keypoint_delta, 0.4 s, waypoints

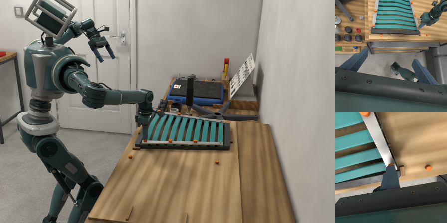R -87 769 1528, 0 100 0, -15 0 -99, 0. L -316 481 1895, 53 80 -29, -40 -7 -92, 110. Base. Camera 1641, 1 38 92, 100 -3 0

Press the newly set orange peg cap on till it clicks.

R499525500501501500501501500 L495502501501499500501498500 B500500500
